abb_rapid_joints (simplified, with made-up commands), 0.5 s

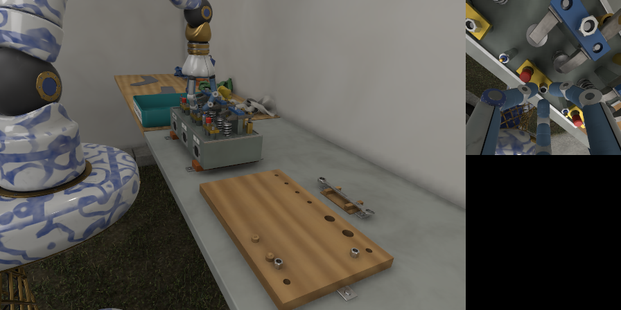R joints -52 24 -28 106 14 53 92, 440 218 131, 0 1 -100, 27 -96 -1, 18, tips 0 -17 146, 15 9 146, -15 9 147. Torso joints 515. Base. Camera 163 -577 354, 41 82 -41, 90 -43 4
MoveAbsJ [-52.1,23.9,-27.9,106.3,14.4,52.8,92.2], v10, fine, tool0;
g_MoveTo 17.8;
Set_thumb [0.0,-16.5,146.4];
Set_index [14.7,8.6,146.4];
Set_middle [-14.6,8.7,146.7];
Set_torso [515.3];
Set_base [0.0,0.0,0.0];

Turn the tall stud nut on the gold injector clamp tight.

MoveAbsJ [-39.9,22.2,-12.7,106.3,6.8,51.7,30.6], v150, fine, tool0;
g_MoveTo 18.4;
Set_thumb [0.0,-16.7,146.4];
Set_index [14.8,8.5,146.6];
Set_middle [-14.9,9.1,146.7];
Set_base [-0.1,0.1,0.0];
